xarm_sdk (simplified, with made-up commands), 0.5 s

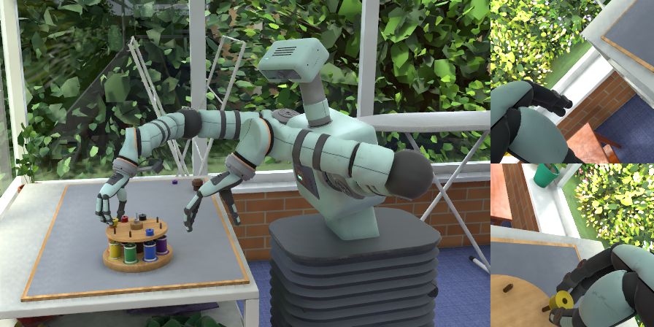R 649 63 131, -1 0 -100, 82 57 0, 13, tips 13 25 104, 20 51 106, 5 50 105. L 452 359 212, 0 0 -100, -100 0 0, 81, tips 13 10 103, 18 -89 104, 3 -90 105. Base. Camera 651 1472 634, -22 -94 -25, -97 23 0
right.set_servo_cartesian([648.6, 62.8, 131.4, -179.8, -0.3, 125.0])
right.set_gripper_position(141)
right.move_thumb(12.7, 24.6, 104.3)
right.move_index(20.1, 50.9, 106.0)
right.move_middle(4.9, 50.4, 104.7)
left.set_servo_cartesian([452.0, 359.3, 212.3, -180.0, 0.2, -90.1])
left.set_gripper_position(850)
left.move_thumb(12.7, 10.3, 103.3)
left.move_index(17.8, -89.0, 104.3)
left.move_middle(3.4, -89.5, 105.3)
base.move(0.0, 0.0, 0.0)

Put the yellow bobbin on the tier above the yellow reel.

right.set_servo_cartesian([648.3, 62.9, 127.1, -181.2, -4.7, 125.0])
right.set_gripper_position(5)
right.move_thumb(14.4, 35.2, 101.5)
right.move_index(18.7, 43.1, 103.6)
right.move_middle(5.5, 48.1, 103.8)
left.set_servo_cartesian([452.2, 359.9, 211.9, -180.0, 0.2, -90.0])
base.move(-0.1, -0.1, 0.0)
